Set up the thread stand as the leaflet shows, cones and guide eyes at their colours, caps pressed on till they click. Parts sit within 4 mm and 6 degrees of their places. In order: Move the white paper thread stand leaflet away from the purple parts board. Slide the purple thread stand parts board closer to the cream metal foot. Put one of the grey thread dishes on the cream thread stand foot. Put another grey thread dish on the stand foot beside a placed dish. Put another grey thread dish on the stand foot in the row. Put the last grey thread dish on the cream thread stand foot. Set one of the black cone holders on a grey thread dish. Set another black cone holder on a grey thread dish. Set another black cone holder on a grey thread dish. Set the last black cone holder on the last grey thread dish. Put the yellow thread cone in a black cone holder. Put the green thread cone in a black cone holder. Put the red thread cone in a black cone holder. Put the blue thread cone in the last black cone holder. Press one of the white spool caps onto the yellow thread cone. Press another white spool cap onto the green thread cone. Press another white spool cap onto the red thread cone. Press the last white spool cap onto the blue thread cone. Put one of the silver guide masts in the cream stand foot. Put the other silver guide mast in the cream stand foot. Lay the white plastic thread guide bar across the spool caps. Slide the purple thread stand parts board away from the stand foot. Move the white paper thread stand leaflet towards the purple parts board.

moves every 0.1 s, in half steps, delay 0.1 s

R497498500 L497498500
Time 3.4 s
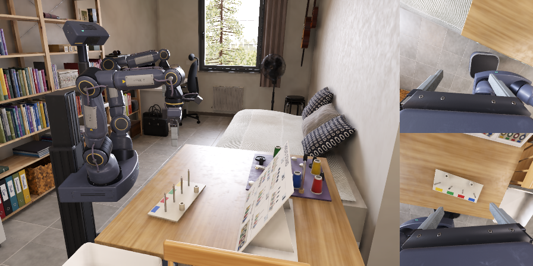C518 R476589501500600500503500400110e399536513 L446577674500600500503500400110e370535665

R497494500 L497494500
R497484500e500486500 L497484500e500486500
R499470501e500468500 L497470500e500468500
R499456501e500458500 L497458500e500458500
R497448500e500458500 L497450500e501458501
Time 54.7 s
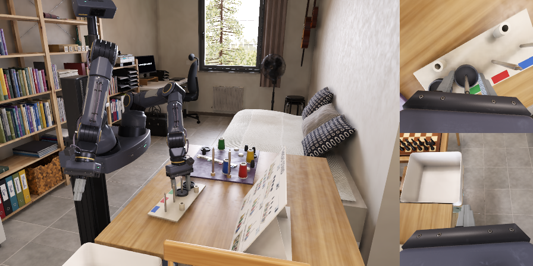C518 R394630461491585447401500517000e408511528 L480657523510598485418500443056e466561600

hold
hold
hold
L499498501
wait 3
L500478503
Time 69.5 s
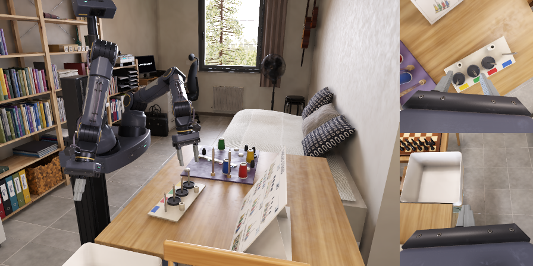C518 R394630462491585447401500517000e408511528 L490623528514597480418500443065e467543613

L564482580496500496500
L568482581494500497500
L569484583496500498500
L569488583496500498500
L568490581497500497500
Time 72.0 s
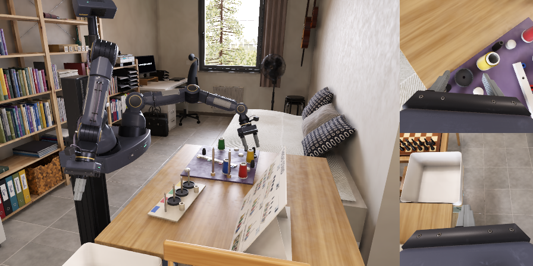C518 R394629462491585447401500517000e408511528 L574647627526589461417500444078e486576674

hold
hold
L497498500
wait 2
L497498500
L496498498
hold
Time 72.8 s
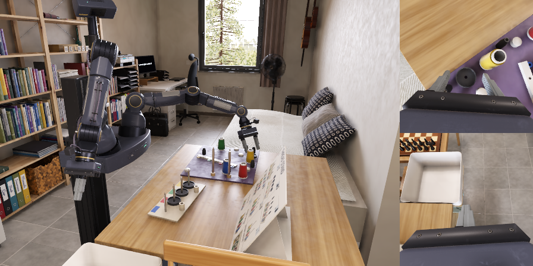C518 R394629462491585447401500517000e408511528 L574649627526589462417500444078e486578674

hold
hold
L497514500
L497530500
L496532501
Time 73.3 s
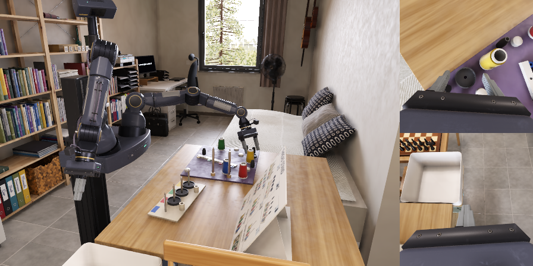C518 R394629462491585447401500517000e408511528 L574652627526589462417500444078e486579673

L496524501
L497512500
hold
L499498501499500499500
L499498501499500499467
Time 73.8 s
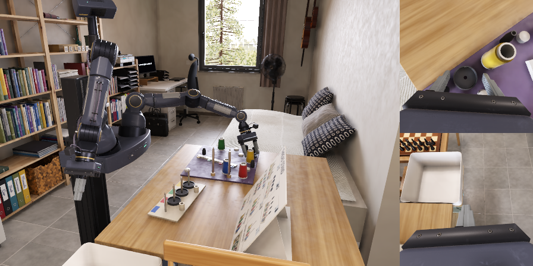C518 R394629462491585447401500517000e408511528 L574656627526588461417500444078e487582673

hold
hold
hold
hold
hold
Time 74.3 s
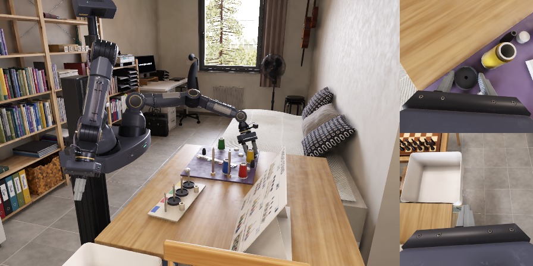C518 R394629462491585447401500517000e408511528 L574656627527588461417500444057e487582673

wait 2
L496476498500498500500
L493450495
L488424487
L481406476499498501500e490440509
L472400466e487432506
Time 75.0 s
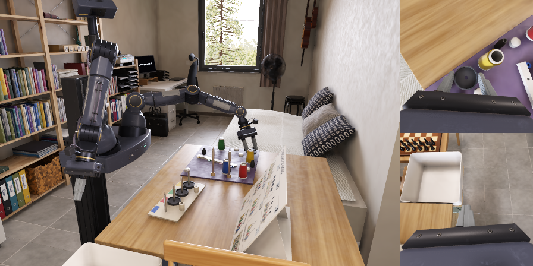C518 R394629462491585447401500517000e408511528 L573647626527588461418500443056e486575675

L465406459500498500500e486432502
L455424444
L445440431500498500500
L439454420
L438464419500498500500
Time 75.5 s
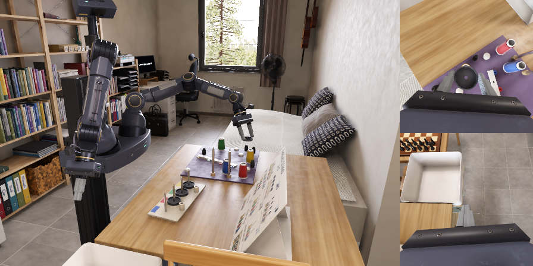C518 R394629462491585447401500517000e408511528 L563624612528588462419500441056e481556675

L436472417500496500500
L434476414499496501500
L434480414e489466458
L435484416500498500500e492474456
L434484414500496500500
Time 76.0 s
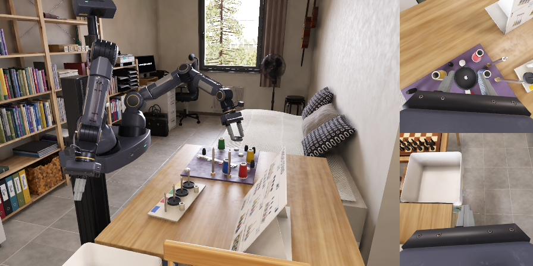C518 R394629462491585447401500517000e408511528 L546617589529588463421500439056e477543666

L433486417
L431490414500498500500
L433494417
L434494414500498500500
L432496416e486492434
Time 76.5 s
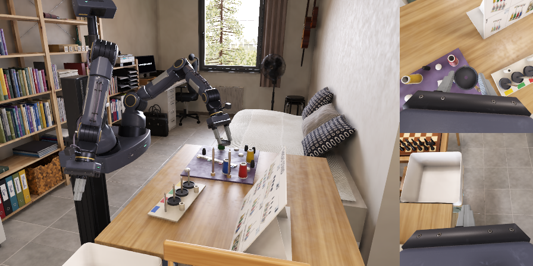C518 R394629462491585447401500517000e408511528 L528615565530588464423500437056e473535650

L431500414500498500500e487498431
L433502417500496500500e484500428
L433504417
L432508416500498500500
L432510416499498499500
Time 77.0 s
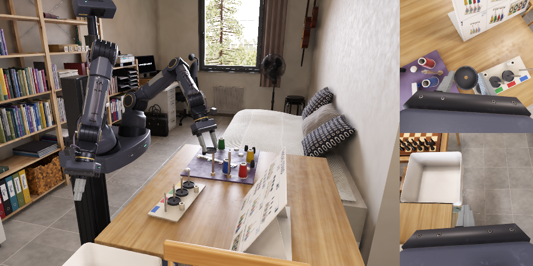C518 R394629462491585447401500517000e408511528 L510615541531588465424500435056e469534631

L432512419499498499500
L429516418500498500500
L433520420500496500500
L433522420e467534425
L432524421497498500500e466538426
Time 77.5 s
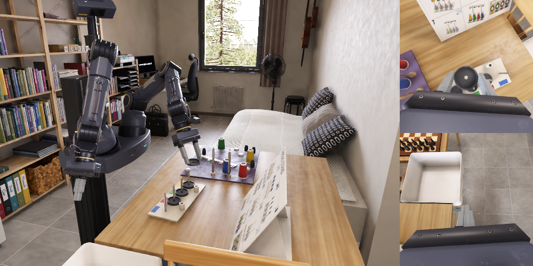C518 R394630461491585447401500517000e408511528 L491620518532588466426500432056e460538609

L432528421497498500500e460544426
L433530423499498499500e454550425
L436532426500498500500
L438532432500498500500
L454526450499498499500
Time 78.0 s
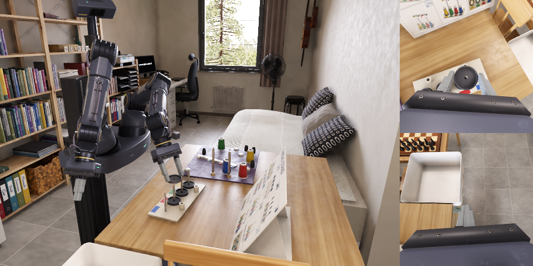C518 R394630461491585447401500517000e408511528 L473628496532588466428500431056e448550590

L470518470
L486506488
L496500498
hold
hold
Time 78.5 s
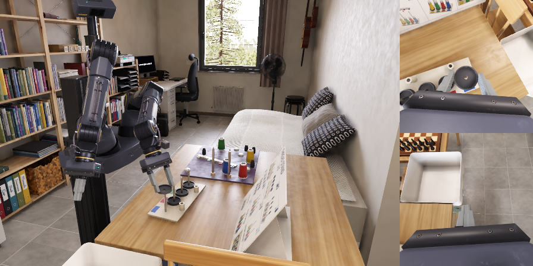C518 R394630462491585447401500517000e408511529 L466632488533588466428500430056e442558582

hold
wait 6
L498508504
L498518504
L498522504
L498518504
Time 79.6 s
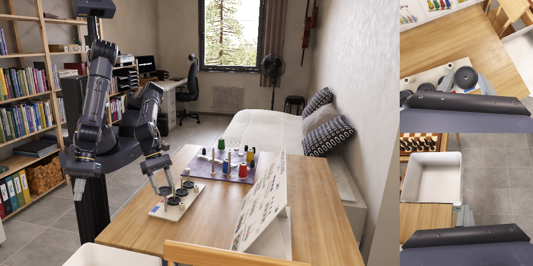C518 R394630461491585447401500517000e408511528 L466635488533588466428500430056e442558582

L500508503
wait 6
L500500503
hold
hold
hold
L500502503
hold
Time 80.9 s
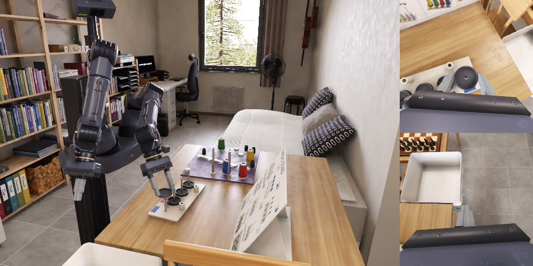C518 R394630461491585447401500517000e408511528 L467637488533588466428500430056e442559582

hold
L497500503
hold
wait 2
L498512504
L498530504
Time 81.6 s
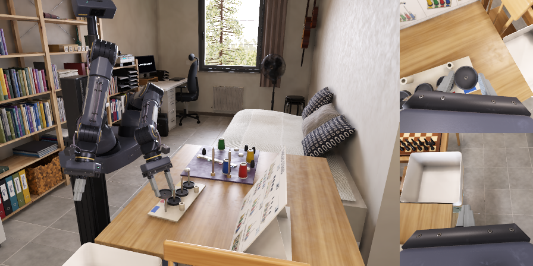C518 R394630461491585447401500517000e408511529 L467637488533588466428500430056e442560582

L498548504
L498558504
L497558503500500500500
L499550501
L500534503
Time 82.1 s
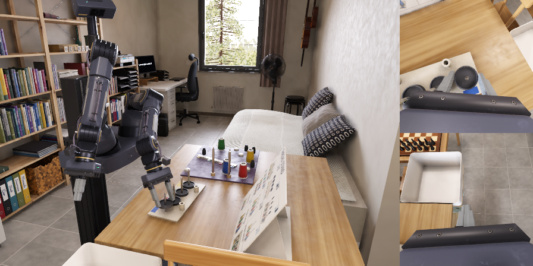C518 R394630461491585447401500517000e408511529 L467650488533588466429500430056e441567579

L498520504500500500510
L500506503499500499508
hold
L497500503500500500500
hold
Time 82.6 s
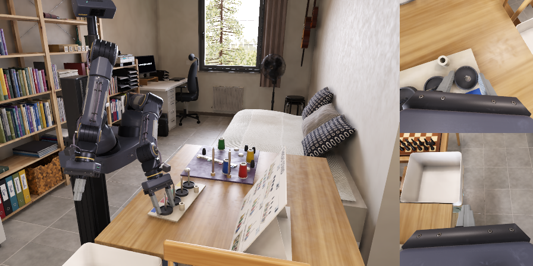C518 R394630462491585447401500517000e408511529 L467656488533588466429500430059e441571579

hold
L500496503
hold
hold
hold
L497476503501502501500
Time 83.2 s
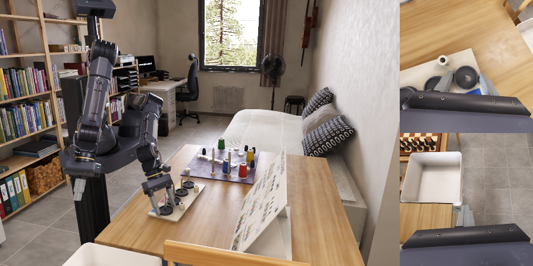C518 R394630461491585447401500517000e408511529 L467656488533588466429500430064e441571579

L498452504503504503500
L501424513506506503500e519460518
L503412524508508503500
L509408543510510505500
L512422564511512506500
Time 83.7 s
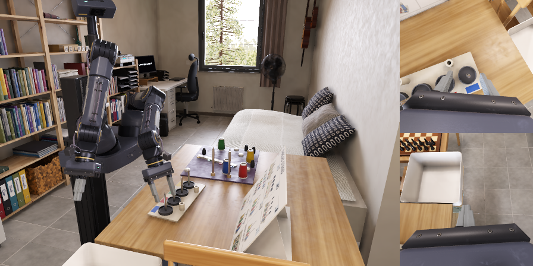C518 R394630461491585447401500517000e408510528 L467641490530590469425501433064e444562582

L517444584508512506500
L523466597508512506500
L526486606510510505500
L524502605510510505500e547466573
L524510605508508506500e546476575
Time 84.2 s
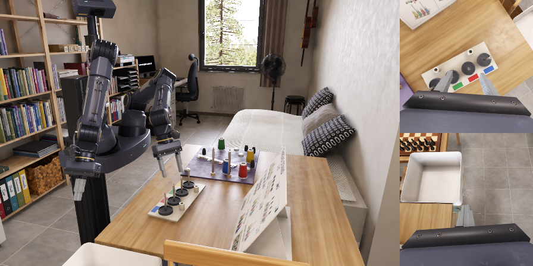C518 R394630462491585447401500517000e408510528 L473628513522594473418503442064e456543601

L526512606508508506500e537476574
L526510609508508503500e532478574
L526510606508508503500
L526512606508508506500
L526510603507508505500
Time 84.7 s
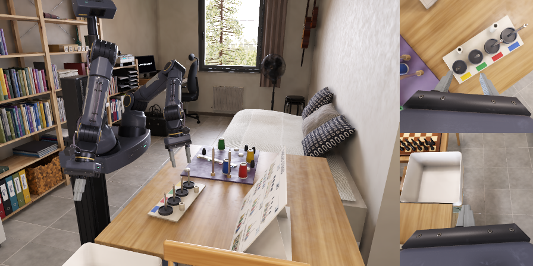C518 R394630462491585447401500517000e408511528 L480631541516596479414504449064e466536622

L524510605508508503500
L524510605508508503500
L526510606507508505500
L524510605508510506500e515500576
L524512605510510505500e512504573
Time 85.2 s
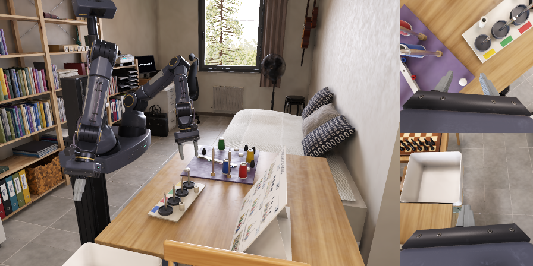C518 R394630461491585447401500517000e408511528 L487634570511598484410503457064e470532642

L526512606510510505481
L526510603510510505500
L526510606510510505500
L524512605511512506500
L526512606511512506500
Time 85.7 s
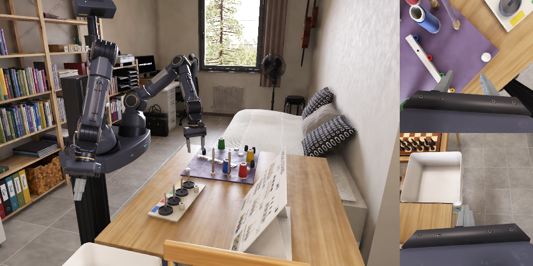C518 R394629462491585447401500517000e408511528 L494638598505600492406502466064e470532662

L526512606510510505500e494508559
L524510605508510503500e490508558
L526512600506506503500e487506555
L524512592e486506547
L518510567e488504535
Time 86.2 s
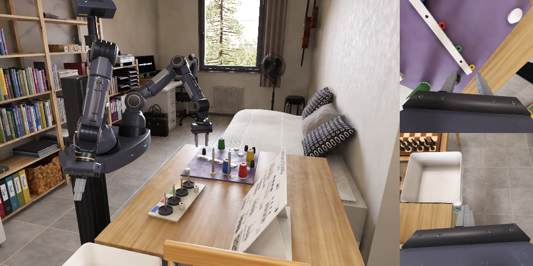C518 R394629462491585447401500517000e408511528 L502641627500600499403500475045e468533678

L510506544e493504522
L503502521
hold
hold
hold
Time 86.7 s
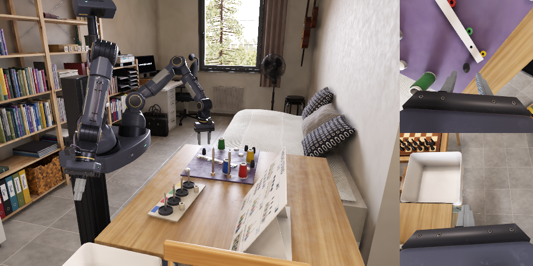C518 R394629462491585447401500517000e408511528 L504643637500600500403500475045e466534683

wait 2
L499500499
hold
L499500499
L497500500
hold
L499502501
L499512501
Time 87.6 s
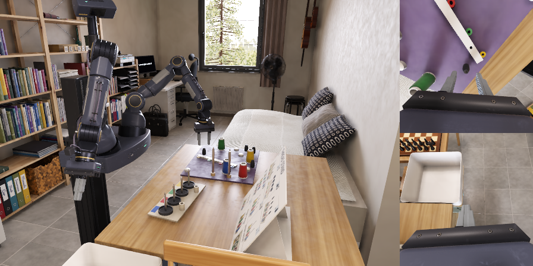C518 R394629462491585447401500517000e408511528 L504643637500600500403500475045e466534683

L497526500
L497542500
L499548501
L500540500
L499524499
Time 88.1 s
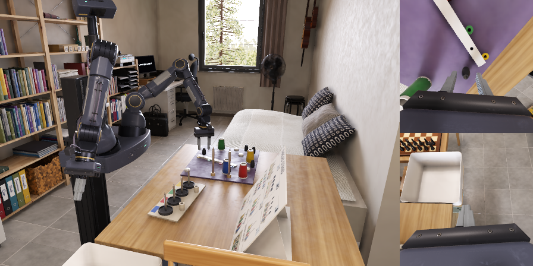C518 R394629462491585447401500517000e408511528 L504652637500600500403500475045e470539682

L497512500
hold
hold
L499498501500502500464
hold
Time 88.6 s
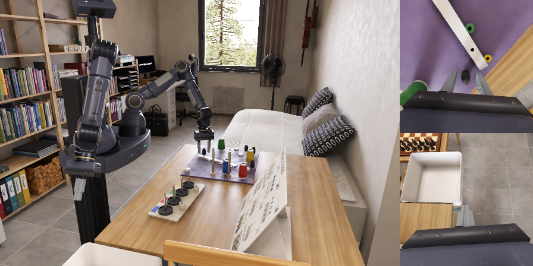C518 R394629462491585447401500517000e408511528 L504656637500600500403500475045e472541681

hold
hold
hold
hold
hold
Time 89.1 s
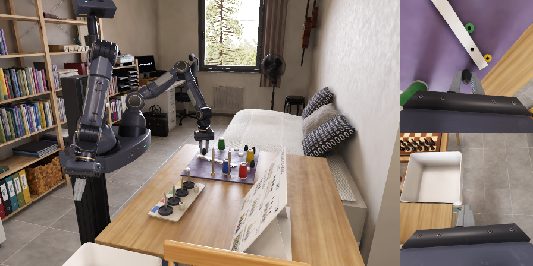C518 R394629462491585447401500517000e408511528 L504656637500600500403500476021e472541681

hold
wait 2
L499480499
L498460491
L492456467
L486464440
